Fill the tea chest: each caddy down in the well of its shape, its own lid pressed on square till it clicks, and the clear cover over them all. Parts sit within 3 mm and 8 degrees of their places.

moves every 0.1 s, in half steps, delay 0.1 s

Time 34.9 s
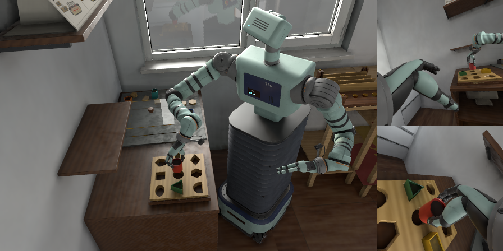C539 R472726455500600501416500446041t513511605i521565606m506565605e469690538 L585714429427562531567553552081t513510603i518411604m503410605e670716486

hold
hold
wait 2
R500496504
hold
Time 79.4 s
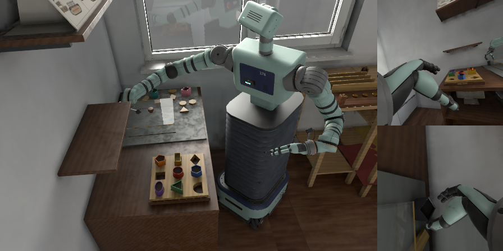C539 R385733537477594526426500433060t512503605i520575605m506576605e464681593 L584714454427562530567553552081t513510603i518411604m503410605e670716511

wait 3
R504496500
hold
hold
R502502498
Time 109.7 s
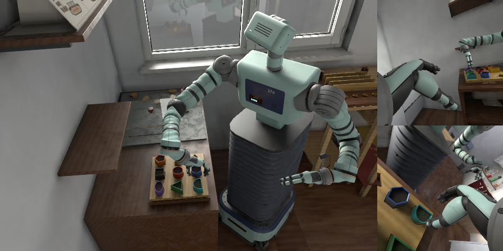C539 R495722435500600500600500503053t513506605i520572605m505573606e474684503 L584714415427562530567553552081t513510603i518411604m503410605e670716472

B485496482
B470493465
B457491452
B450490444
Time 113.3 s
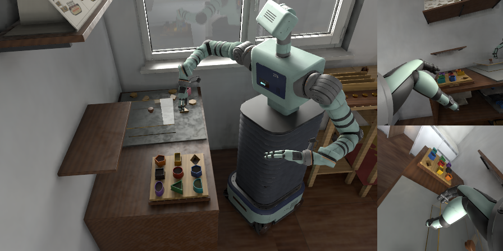C539 R480720560500600499464500407053t513506605i520572605m505573606e521671643 L579714448438562548578553533081t513510603i518411604m503410605e676716480

R495504588502562500500e572496540
R496504590502562500500e572508532
R496504592502562500500e573518527
R498504590502562500500e569526518
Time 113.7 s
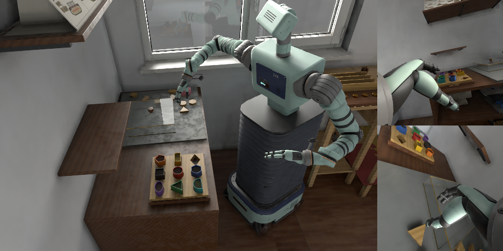C539 R478721580500600499426499433053t513506605i520572605m505573606e537668653 L579714448438562548578553533081t513510603i518411604m503410605e676716480

R500506590502562500500
R502508590502562500500
R504508592504562500500
R506508591502562498500
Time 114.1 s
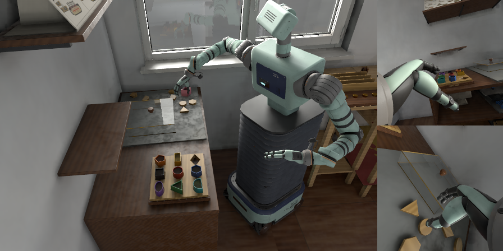C539 R477723599500600499403499474053t513506605i520572605m505573606e552673657 L579714448438562548578553533081t513510603i518411604m503410605e676716480

R506510591502562498500
R508512591502562500500
R510512591502562500500
R513514589502560498500
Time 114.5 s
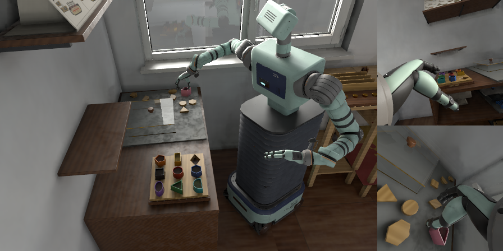C539 R478725620499600499402500521053t513506605i520572605m505573606e562676657 L579714448438562548578553533081t513510603i518411604m503410605e676716480

R513518579502554498500
R510520565502544498500
R507528543502530498500
R507530522502516498500
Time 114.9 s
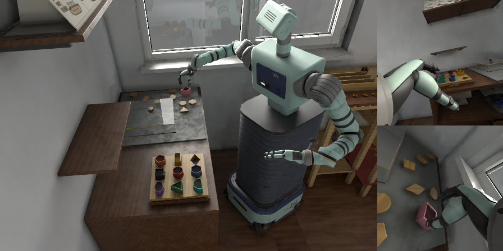C539 R480729636500600499416500555053t513506605i520572605m505573606e567680657 L579714448438562548578553533081t513510603i518411604m503410605e676716480

R504518508
R502504502500502500500
hold
R502498498
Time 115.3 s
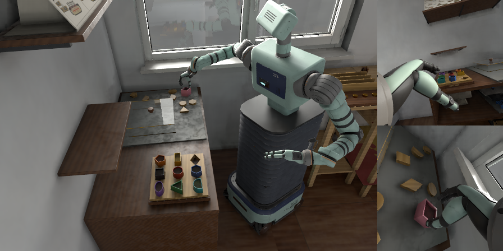C539 R481733638500600500419500559053t513506605i520572605m505573606e567682656 L579714448438562548578553533081t513510603i518411604m503410605e676716480

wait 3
R502496498
hold
hold
R500504498
R500514496
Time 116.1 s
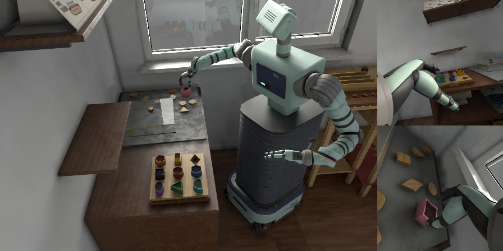C539 R481733637500600500419500559053t513506605i520572605m505573606e567682656 L579714448438562548578553533081t513510603i518411604m503410605e676716480

R500520498
R500522498
R500520498500502502500
R502516500i500498500m500497500
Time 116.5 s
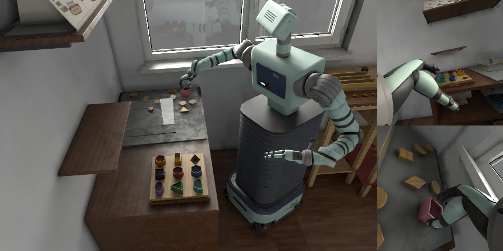C539 R480738637500600500419500559053t513506605i520572605m505573606e567685655 L579714448438562548578553533081t513510603i518411604m503410605e676716480

R502510500t500506500i500492500m500491500
Rt500510500i500488500m500488500
R500500500t500510500i500488500m500487500
Rt500510500i500495500m500494500
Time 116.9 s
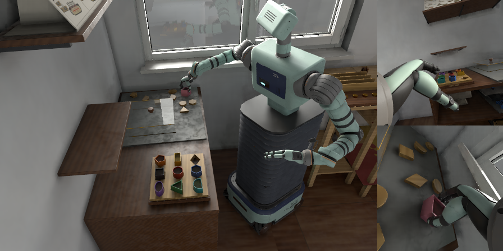C539 R481741637500600500419500559038t513513605i520563606m505563606e567687654 L579714448438562548578553533081t513510603i518411604m503410605e676716480

Rt500503499m500497498
Rt501513497i499494498m500494497
R502494498t501521494i499489497m500489495
R498478492500498500500t501524494i499488497m500488496
R495460480500496500500t501525493i499487497m500487496
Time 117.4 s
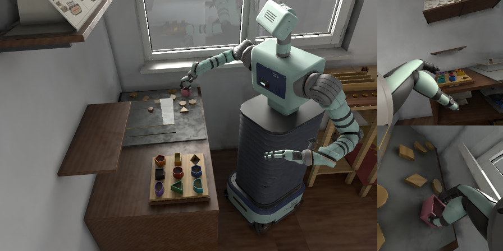C539 R481740637500600500419500559034t513514604i520561605m505561605e568687654 L579714448438562548578553533081t513510603i518411604m503410605e676716480

R489454451500490500500t502525494
R481454423500484500500m499487496
R476454402500478500500
R475452388500474500500e420484495
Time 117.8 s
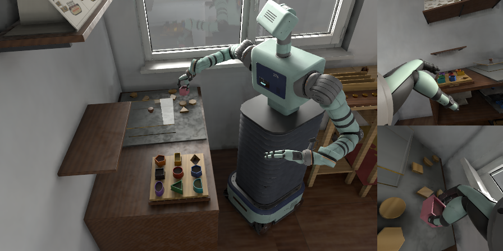C539 R477731624499600500414500551034t513514604i520560605m506561605e561685654 L579714448438562548578553533081t513510603i518411604m503410605e676716480

R477454382500474498500
R481454379498474498500
R483456379498472500500
R488458377498472500500
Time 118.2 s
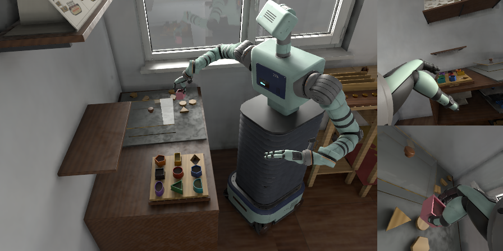C539 R473721598500600500406500533033t513514605i520560605m505560605e542682651 L578714448438562548578553533081t513510603i518411604m503410605e676716480

R492470375498472500500e405496448
R496482372498470500500e412516434
R500490370498470500500e420534425
R504494370498470500500e429544413
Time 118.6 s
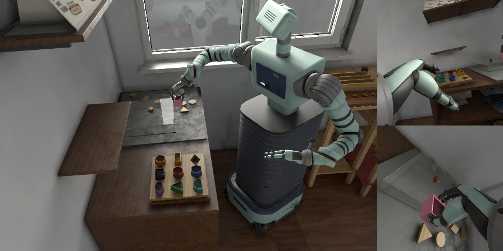C539 R471717570500600501401500512033t513514605i520560605m505560605e521681640 L578714448438562548578553533081t513510603i518411604m503410605e676716480

R510496370498470500500e440546406
R514496371498470500500e448542401
R518498371498470500500e456540395
R524500369496470498500e466536394
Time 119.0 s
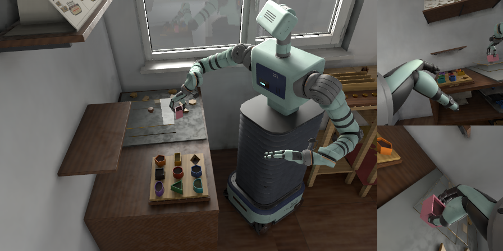C539 R473717542500600501401500490033t513514605i520560605m505560605e507690619 L578714448438562548578553533081t513510603i518411604m503410605e676716480

R528502371496470498500e475530392
R530504372498470500500
R536504374498470500500
R540506376498470500500
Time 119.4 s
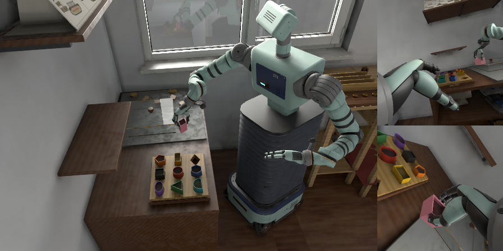C539 R479718513500600501405501468033t513514605i520560605m505560605e500697595 L579714448438562548578553533081t513510603i518411604m503410605e676716480

R542508378498472500500
R545508383498472500500
R542512396496476500500
R537518418496480500500
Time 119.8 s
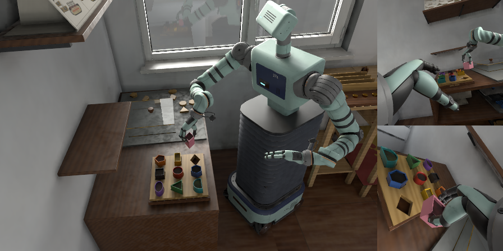C539 R488720487500600502414501449033t513514605i520560605m505560605e501698572 L579714448438562548578553533081t513510603i518411604m503410605e676716480

R525524449498486502500
R514526475
R507516490498498500500
hold
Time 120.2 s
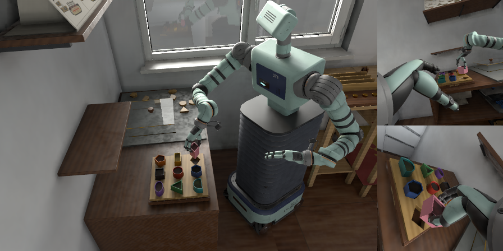C539 R493726477500600501418500442033t513514605i520560605m505560605e503699563 L579714448438562548578553533081t513510603i518411604m503410605e676716480

R502498502498498500500
hold
Rt503525493
hold
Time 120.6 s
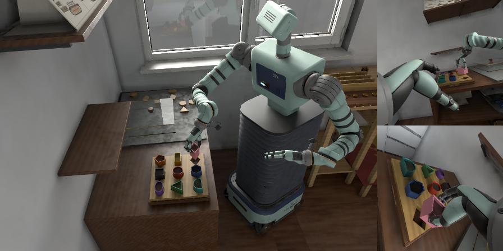C539 R493726477500600500419500442033t513514605i520560605m505560605e504699563 L579714448438562548578553533081t513510603i518411604m503410605e676716480

hold
hold
R500496504
hold
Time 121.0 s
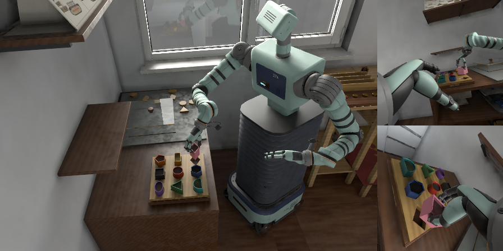C539 R493726477500600500419500442033t514514604i520560605m505560605e504699563 L579714448438562548578553533081t513510603i518411604m503410605e676716480

hold
hold
R502504502
R502514502
R502518502498498500500
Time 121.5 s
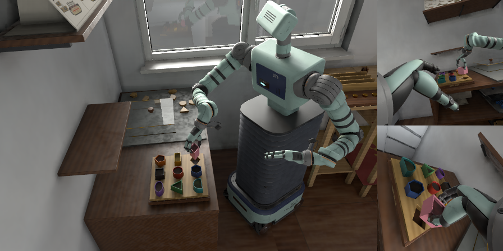C539 R493727477500600500419500442033t514514604i520560605m505560605e504700564 L579714448438562548578553533081t513510603i518411604m503410605e676716480

R502522502
R500524502
R500522502
R502518502
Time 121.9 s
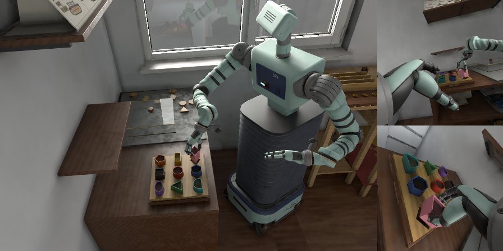C539 R493732477500600500419500441033t514514604i520560605m505560605e505701565 L579714448438562548578553533081t513510603i518411604m503410605e676716480

R502512502
R502510502
R500508502
R500504502
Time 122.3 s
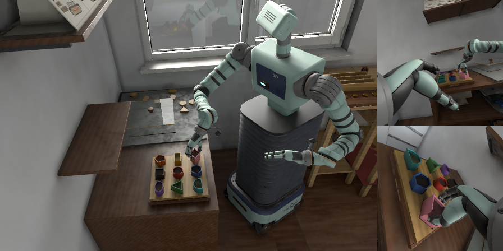C539 R493736477500600500419500441033t514514604i520560605m505560605e506703566 L579714448438562548578553533081t513510603i518411604m503410605e676716480

hold
hold
R502496502t501525494i498487497m500488497
hold
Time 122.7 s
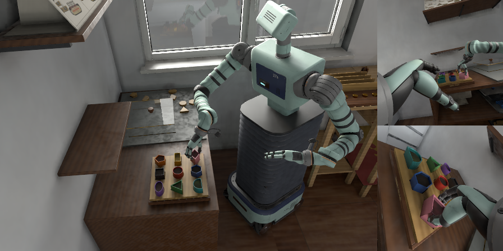C539 R493737477500600500419500441033t514514604i520560605m505560605e506703566 L579714448438562548578553533081t513510603i518411604m503410605e676716480

R502502502
R502508502
R500510502
R500508502
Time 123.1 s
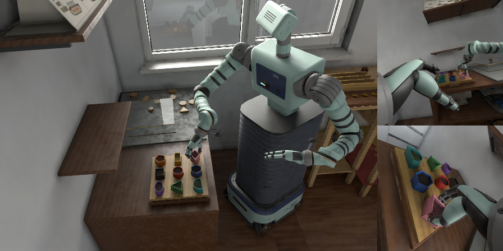C539 R493739477500600500419500441033t514514605i520560605m506560606e506703566 L579714448438562548578553533081t513510603i518411604m503410605e676716480

R502506502
R502504502t500519496i499490498m499491497
Rt500507499i500497499m500497499
R500498502t500499500i500501500m500501500
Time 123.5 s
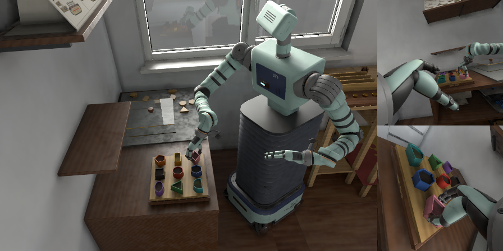C539 R493741477500600499419499441034t514514605i520560605m505560606e507704566 L579714448438562548578553533081t513510603i518411604m503410605e676716480

Rt500499500i500501500m500501500
Rt500499500i500502500m500502500
Rt500498500i500502500m500502500
Rt500496500i500506500m500507500
Rt500493500i500508500m500509500
Rt499496500i500507500
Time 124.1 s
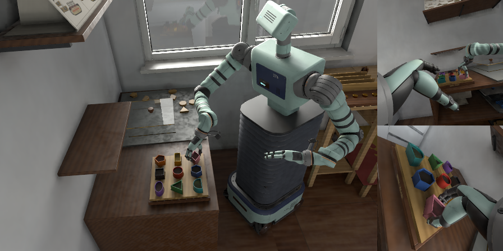C539 R493741477500600500419500441042t514510605i520564605m505565606e507704566 L579714448438562548578553533081t513510603i518411604m503410605e676716480

Rt499499500
hold
hold
R502494502
Re494492498
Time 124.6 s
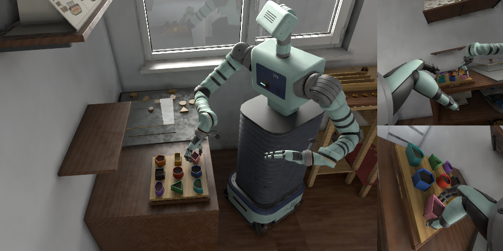C539 R493741477500600500419500441052t513507605i520571605m505572606e507704566 L579714448438562548578553533081t513510603i518411604m503410605e676716480

R500490502
R500474502
R498460508500502500500
R488452533500512500500
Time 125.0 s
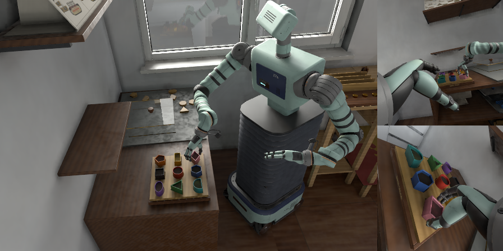C539 R493738477500600499419500441052t513507605i520571605m505572606e505703566 L579714448438562548578553533081t513510603i518411604m503410605e676716480

R476454563500526500500t500497500i500503500m500503500
R464464590500538500500
R455476609502544500500t500498500e500508564
R453482617502548500500e502506570
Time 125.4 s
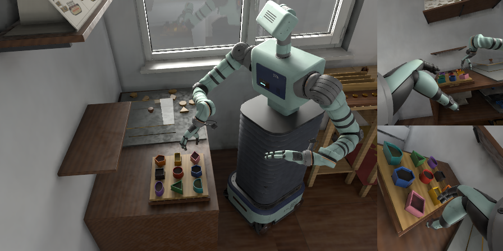C539 R487729490500600499410499456056t513505605i520573605m505574606e504703574 L579714448438561548578553533081t513510603i518411604m503410605e676716480

R453486619502550500500e508508567
R453488619502550500500e512508565
R453488619502548500500e514504563
R453488619502548500500e514502559
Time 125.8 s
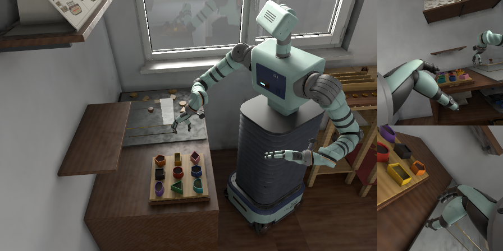C539 R476726515500600499400500491057t513505605i520574605m505574606e506705589 L579714448438562548578553533081t513510603i518411604m503410605e676716480

R453492619502550500500e515498557
R453494619502550500500e515496553
R453494619502550500500e515492551
R453496619502550500500e513488549
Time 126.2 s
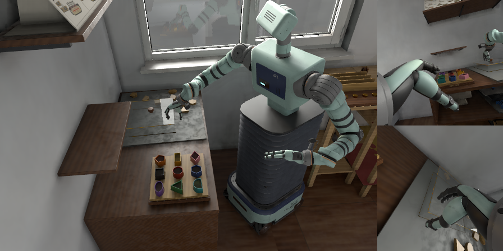C539 R465724541500600499404500528057t513505605i520574605m505574606e509704603 L579714448438562548578553533081t513510603i518411604m503410605e676716480

R453498619502550500500
R453500619502550500500
R453500619502550500500
R453502619502550500500
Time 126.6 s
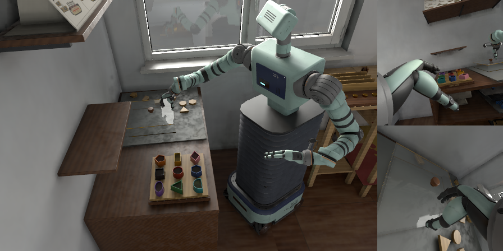C539 R454724567500600499421501561057t513505605i520574605m505574606e512701614 L579714448438562548578553533081t513510603i518411604m503410605e676716480

R455504619502550500500
R455504619502550500500
R453504619502548502500
R455510617502548502500
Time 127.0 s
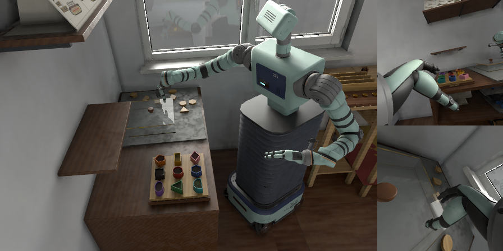C539 R443726593501600499449501586057t513505605i520574605m505574606e512697619 L579714448438562548578553533081t513510603i518411604m503410605e676716480

R459518608502546500500
R471542574502530502500
R488562537504514502500
R497558514
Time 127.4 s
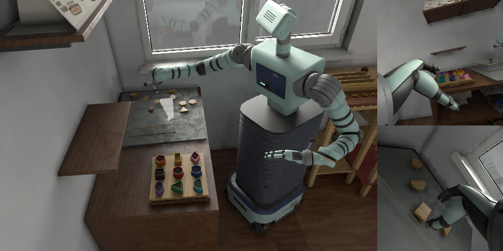C539 R434732615501600499478501598057t513505605i520574605m505575606e509693619 L578714448438562548578553533081t513510603i518411604m503410605e676716480

R502540504
R504520500500500502500
hold
hold
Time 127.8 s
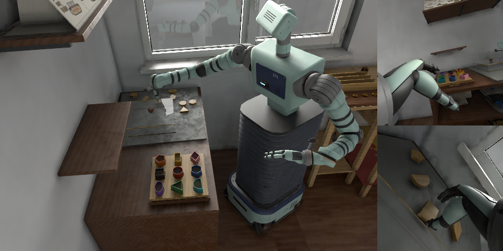C539 R433741617501600500480500598057t513505605i520574605m505575606e509695618 L578714448438562548578553533081t513510603i518411604m503410605e676716480

hold
hold
hold
R502496498
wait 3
